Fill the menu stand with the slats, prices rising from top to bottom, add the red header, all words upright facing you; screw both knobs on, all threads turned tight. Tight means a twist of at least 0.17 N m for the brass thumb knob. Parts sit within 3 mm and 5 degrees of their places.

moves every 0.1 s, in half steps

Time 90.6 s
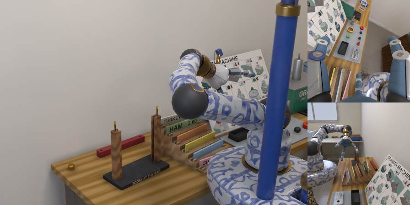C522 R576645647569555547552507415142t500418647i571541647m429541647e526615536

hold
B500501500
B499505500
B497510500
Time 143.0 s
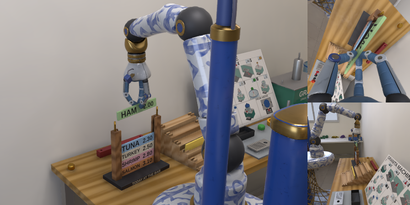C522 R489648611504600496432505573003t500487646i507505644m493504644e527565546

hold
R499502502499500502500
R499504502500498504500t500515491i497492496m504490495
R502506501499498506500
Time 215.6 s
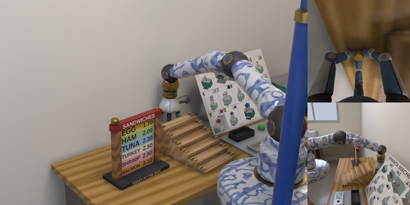C522 R520710690499600500498500400020t500482646i515509646m484509646e574620635

Rt500506498m507496497
R500496500
R500480500e506494501
R500456500i493495497m506496497
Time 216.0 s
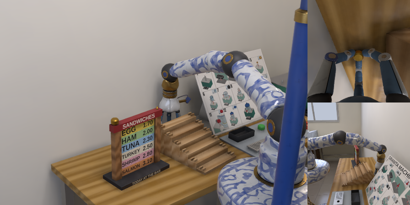C522 R519708690499600500498500400021t500481646i516509646m484509646e574620635

R501426494t500505498
R496400483
R492388462500490500500t500506497
R486388440500478500500i492495496
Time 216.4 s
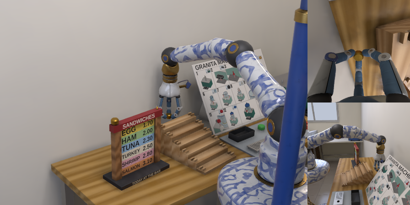C522 R518689686499600501501501400021t500481646i516509646m484509646e577607631

R484396421500462500500
R483404412498450499500m507496497
R481412407498444499500t500507497i491494495m508495496
R478418404498444499500t500508497i490493495m509495496e518448462
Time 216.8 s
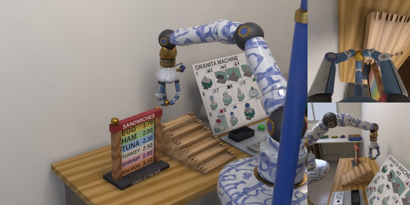C522 R515668668499600501534501406021t500481646i516509646m484509646e582590622

R477422397498444499500e514452462
R476426394498444499500e510456461
R475432389498444499500
R475438389496448498500
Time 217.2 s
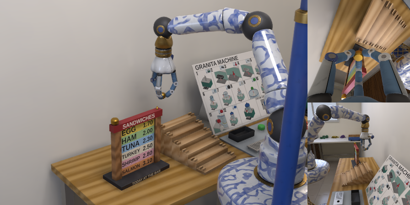C522 R510652645499600501569501428021t500481646i516509646m484509646e585580613

R476452394498460499500t500507497i491494495m507495496
R477468406498474499500i492495496
R484492435498486499500t500506497m507496497
R493512466
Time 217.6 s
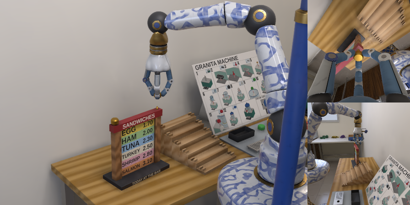C522 R505645626500600501583501444021t500481646i515509646m484509646e584574606

R497512488t500507497i492494496
R499504497t500508497i490493495m509495496
Rt500509496i489493494m510494495
hold
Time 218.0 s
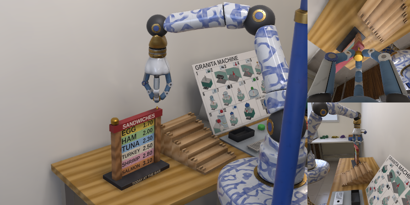C522 R505646624500600500583500444020t500482646i515509646m484509646e584575606

R500500500t500508497i490493495m509494496
R502512501
R504524502
R501524503
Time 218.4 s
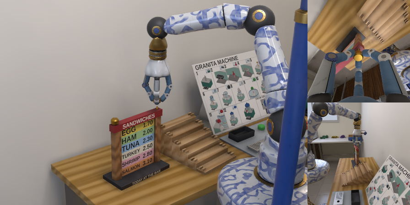C522 R505649624500600500583500444020t500481646i515509646m484509646e584575606

R500520500t500507497i492494496m508496496
R500516500i493495496m507496497
R502514501t500506497m506497497
R500508500i494495497
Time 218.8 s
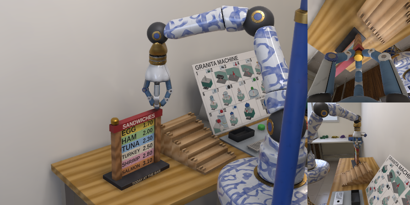C522 R505653625500600500583500444021t500481646i516509646m484509646e584576607

hold
R500502500t500508497i490494495m508495496
Rt500511495i487492493m511493494
R500502500500508500500t500514494i484490491m515491492
R500502500500550500500t500519490i477486485m522487486
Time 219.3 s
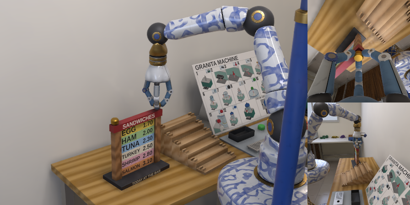C522 R505653625500600500579500439020t500482646i515508645m484509645e584576607

R498502499500594500500t500520489i476486484
R498502499501614498500m522486485
R498502499500620500500t500519490m521485486
R500502500500622500500
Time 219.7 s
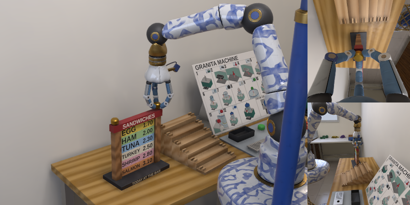C522 R505653624500600500507500400019t500482645i515509645m485510645e581572601

R500500500500620500500
R499500502500620500500
R499502502500620500500
R499502502500620500500
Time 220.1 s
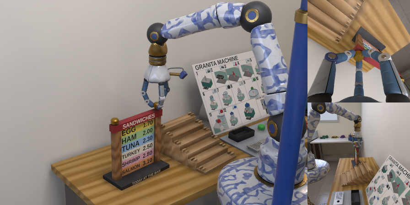C522 R505653624500600499426499433019t500482645i515509645m485510645e578570595

R500500500500620500500
R500500500500618500500
R500502500500618500500
R502502501500620500500e494496489
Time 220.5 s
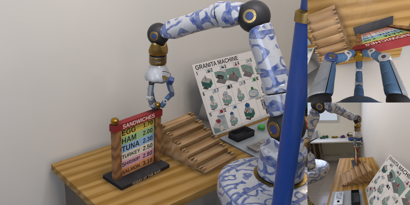C522 R505653624499600499401499515019t500482645i515509645m485510645e576568590

R502500501500620500500
R502500501500618500500
R502502501500618500500i476485484m520484486
R502502501500618500500
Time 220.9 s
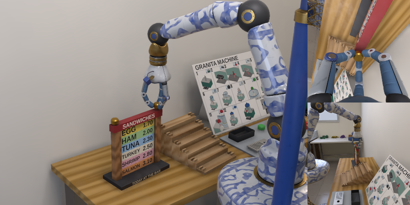C522 R505654625498600500450499587019t500482645i515509645m485509645e574567587

R501500498500620500500
R501500498500620500500
R501502498500618500500
R501502498500618500500
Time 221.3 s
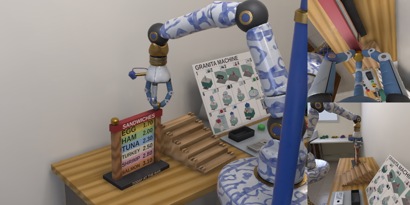C522 R505654625498600501536500593019t500482645i515509645m485509645e573567584

R501502498500620500500
R501502498500620500500
R501502498500618500500
R501502498500618500500
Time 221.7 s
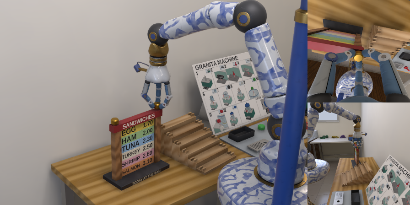C522 R505654625499600501595501530019t500482645i515509645m485509645e571567581

R499502497500614500500t500515493i481489489m515488491
R498502499500588500500t500505498i493496497m505495497
R498502499500552500500t500499500i501500500m499500500
R498502499500508500500t500499500i501500500m499500500
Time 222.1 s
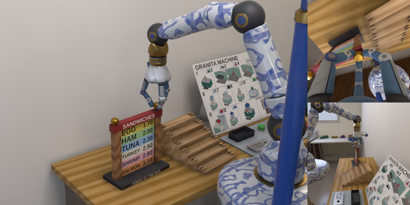C522 R505654625499600501597501476022t500481646i517509646m484510645e569567579

R498502499500470500500t500498500i501501500m499500500
R500502500500428500500t500498500i501501500m498501500
R500500500500396500500t500494500i505503500m495503500
R500500500500382500500t500492500i508504500m493504500e512500518
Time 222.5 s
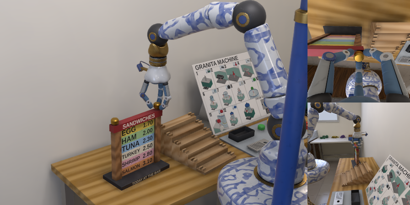C522 R505654625499600501594501535030t500476646i520512646m480512646e570567580

R500500500500380500500t500494501m494503501
R502500501500380500500t500496501m496502501
R500498500500382500500
R500498500500382500500
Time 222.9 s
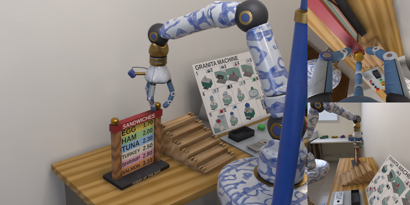C522 R505654625498600501532500595042t500471647i525515646m476514646e572567583

R500500500500382500500m499500500
R502500501500382500500
R502500501500380500500
R500500500500380500500
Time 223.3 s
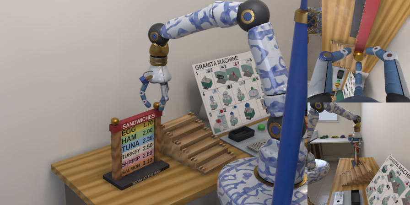C522 R505654625498600500446499584042t500471647i525515646m475514646e574567586

R498498499500382500500
R500498500500382500500e510506522
R500500500500380500500
R500500500500380500500
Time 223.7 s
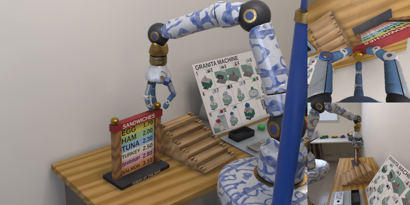C522 R505654625499600499401499510042t500471647i525515646m475514646e576568590

R500498500500382500500
R500498500500382500500
R500500500500382500500
R500500500500382500500
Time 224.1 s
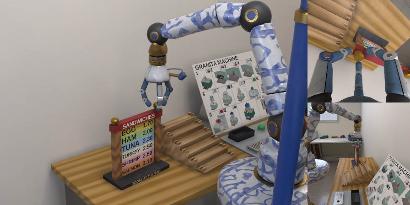C522 R505653624500600499429499429042t500471647i525515646m475514646e578569594

R500500500500382500500e512510529
R500500500500380500500
R500500500500380500500
R500500500500382500500
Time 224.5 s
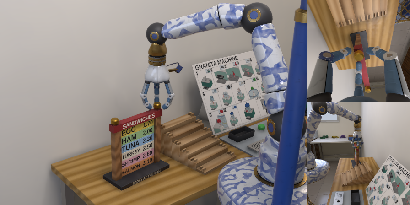C522 R505653624500600499512499401042t500471647i526515646m475514646e580572600

R500498500500382500500t500503500i498499500m502499500
R502498501502382501500t500509500i493496500m507496500
R500500500502390501500t500512500i490495500m510494500e515518530
R500500500500430500500t500505500i491495500m509495500
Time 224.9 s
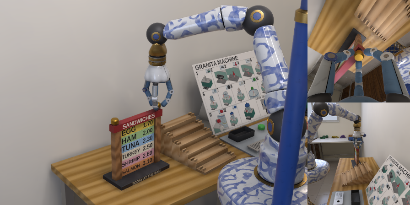C522 R505653624500600501581500441025t500480647i518511646m482510647e583575606

Rt500505500i496498500m505497500
Rt500502499i500499500m502499499
Rt500510496i490494495m511494494
R500500500500508500500t500514493i483491490m517491490
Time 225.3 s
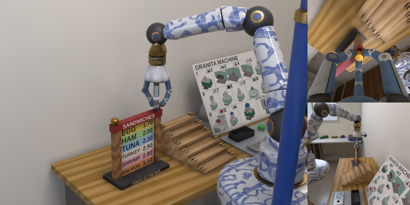C522 R505653625500600500583500444021t500482647i516509646m484509646e583576607

R501500498500550500500i484491491
R503500499500594500500t500513494m516491491
R503498499500614500500t500515493i482490490m518490490
R503498499500620500500t500517491i479489487m521489487
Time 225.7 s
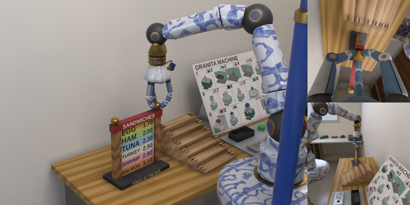C522 R505653625500600500529500404019t500483646i516509646m484508646e581573603

R503498499500620500500t500520490i476487485m524487485
R501498498500618500500t500520489i476487484m525487484
R501498498500620500500
R501498498500620500500
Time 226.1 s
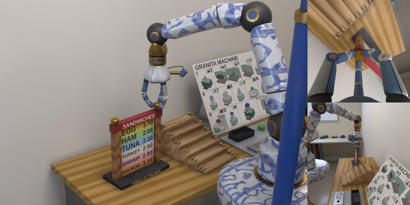C522 R505654625500600499443499418019t500483646i515509646m485508646e579570597

R501498498500618500500
R501498498500618500500
R501498498500620500500
R501498498499620502500
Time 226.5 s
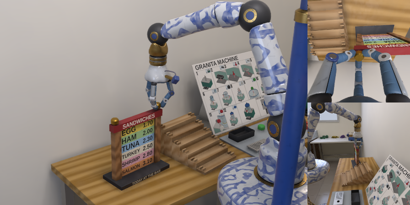C522 R505654625499600499400499494019t500483646i515509646m485508646e576568591

R500498500499618502500
R498498499500618500500
R498498499500618500500
R498498499500618500500
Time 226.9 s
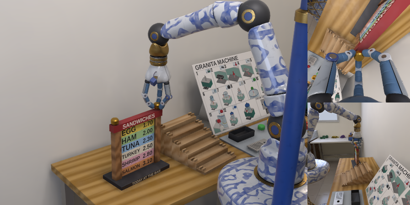C522 R505654624498600500432499573019t500483646i515509646m485508646e575567587

R500498500500620500500m525489484e496498490
R500498500500620500500
R500498500500618500500
R500498500500618500500
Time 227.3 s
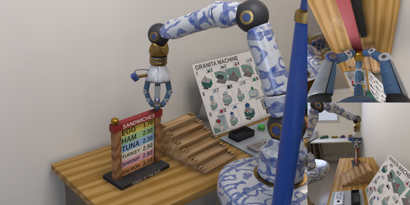C522 R505654624499600500514500599019t500483646i516509646m485509646e573567585

R499498502500620500500
R499498502500620500500
R499498502500618500500
R502498501500618500500i475487483
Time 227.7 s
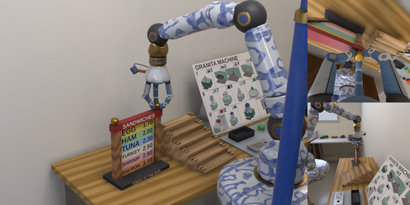C522 R505654624499600500586501551019t500483646i516509646m485509646e571567582

R502498501500620500500
R502498501501614498500t500515492i480490488m519491489
R502498501501588498500t500505498i493496497m507497497
R502498501500554500500t500499500i501500500m499500500
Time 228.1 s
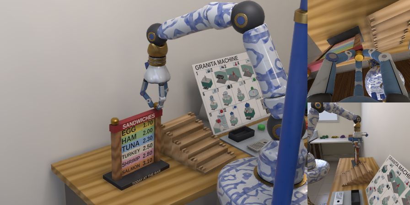C522 R505654624500600501598500480020t500482646i516509646m484509646e569567579

R502498501500510500500t500499500i501501500m499501500
R502498501500468500500t500499500i501501500m499501500
R502500501500428500500t500499499i501501499m499501499
R502500501500398500500t500495500i505503500m496503500
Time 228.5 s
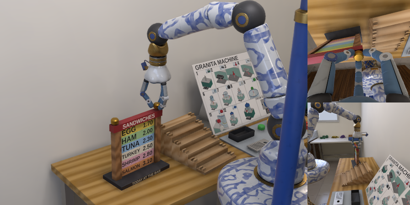C522 R505654625500600501599500513025t500479646i518510646m482510646e570567580

R501500498502384501500t500490500i507504501m492505500
R501500498502380501500t500492500
R500498500500380500500i504502500m496503500e512500518
R499498502500382500500t500499500
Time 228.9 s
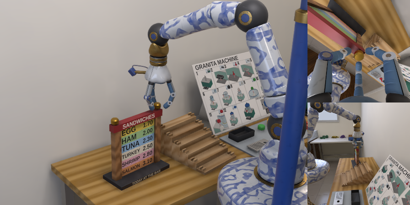C522 R505653625498600501552500585042t500471646i524514646m475515646e572566582

R499500502500382500500i501501500
R501500498500380500500
R500500500500380500500
R500500500500382500500
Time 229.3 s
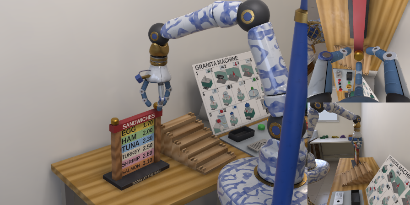C522 R505653625498600500466499594042t500471646i525515646m475515646e574567585

R500500500500382500500
R500500500500382500500
R500500500500380500500
R500500500501380498500e510508524
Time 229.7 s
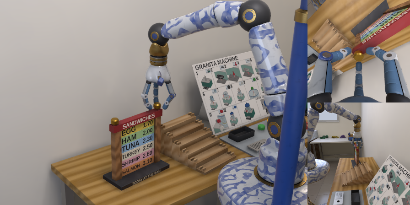C522 R505654624498600499405498532042t500471646i525515646m475515646e575567588

R500500500501382498500
R499500502500382500500
R500498500500382500500
R501498498500382500500
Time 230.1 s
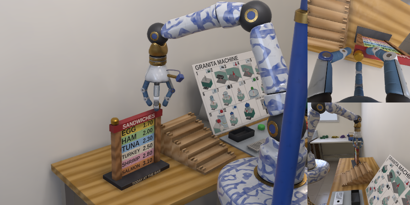C522 R505653624499600499415499447042t500471646i525515646m475515646e577569593

R500500500500380500500
R500500500500380500500
R500500500500382500500
R500500500500382500500e513514530
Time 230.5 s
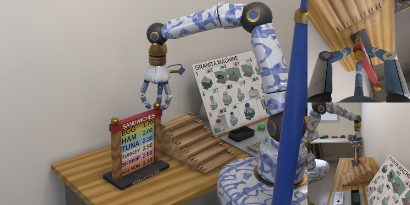C522 R505653624500600499489499401042t500471646i525515646m475515646e579571598

R500500500500382500500
R500500500500382500500t500502500i498499500m501499500
R501500498500380500500t500508500i493496500m506496500
R500500500500388500500t500511500i490494500m509494500
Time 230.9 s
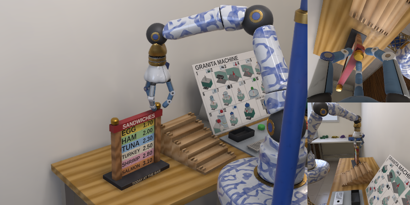C522 R505653624500600500570500429034t500476646i521513647m478513646e582574604

R501500503500432500500t500510500i491495500m509494500
R500500500500476500500t500505498i493496497m507496497
Rt500510495i486491492m514492493
Rt500514493i482489489m517491490
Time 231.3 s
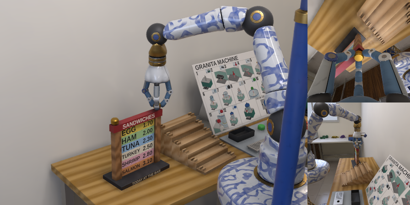C522 R505654624500600500583500445020t500482646i516510646m484509645e583576607

R500498500500510500500t500514493
R500498500500550500500m516491491
R500498500500594500500i483489490
R500498500502614501500m515489491
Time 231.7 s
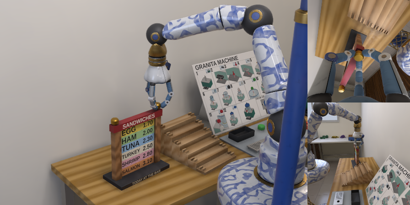C522 R505654624500600500549500413019t500482645i516509646m485510645e582574604

R500498500502618501500t500515492i480488487m517488489
R500498500500620500500t500517491i477486485m519486487
R500498500500620500500t500518490i476486484m520486486
R500498500500618500500e493490482
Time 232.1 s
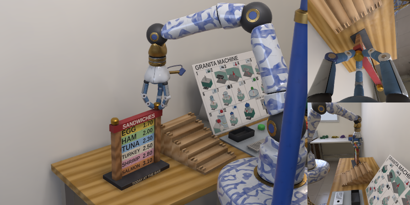C522 R505654624500600499462499407019t500482645i515509645m486509645e579571597

R502498501500618500500
R502498501500620500500
R502496501500620500500
R502496501500618500500
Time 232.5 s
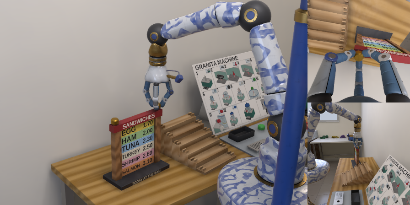C522 R505654625499600499404499471019t500482645i515509645m485509645e577569593

R500498500500618500500
R500498500500620500500
R503496499500620500500
R503496499500618500500i477485484m519485486
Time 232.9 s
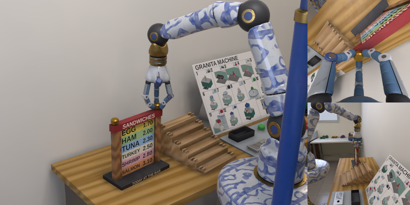C522 R505654625499600499418499557019t500482645i515509645m485509645e575568589

R501498498500618500500
R501498498500620500500
R501496498500620500500
R501496498500618500500
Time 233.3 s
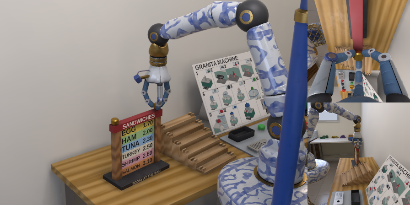C522 R505654625498600500493500600019t500482645i515509645m485509645e573567585

R501498498500618500500
R501498498500620500500
R501496498500618500500
R501498498500618500500
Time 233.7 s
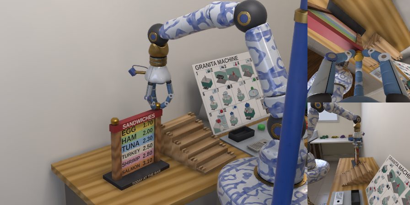C522 R505654625499600501573500568019t500482645i515509645m485509645e571567582

R501498498500620500500e494500493
R500496500500620500500
R500498500500614500500t500514493i482488489m515488491
R498498499500586500500t500505498i494496497m505496497
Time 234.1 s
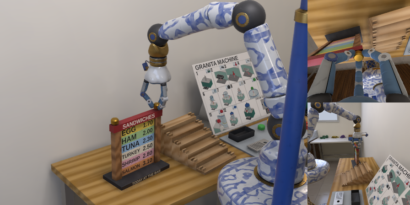C522 R505654625499600501600501490019t500482645i515509646m485509645e570567580

R498496499500552500500t500499500i501500500m500501500
R500498500500510500500t500499500i501501500m499501500
R500498500501470498500t500498500i501501500m499500500
R500498500501428498500t500498499i501501499m498500499
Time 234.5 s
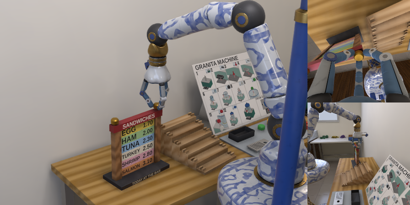C522 R505654624500600501600500494025t500480646i518511646m483511646e569567580

R500500500500396500500t500494500i505503500m495502500
R502500501500384500500t500493501i507504500m493504501
R502500501500382500500t500494501m493503501
R500500500500380500500t500496501
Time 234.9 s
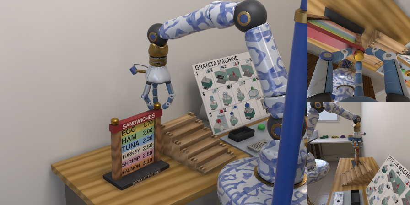C522 R505654625499600501570500572039t500472646i524514646m476514646e571566582

R500500500500382500500
R500500500500382500500
R502500501500380500500
R502500501500380500500e513504521
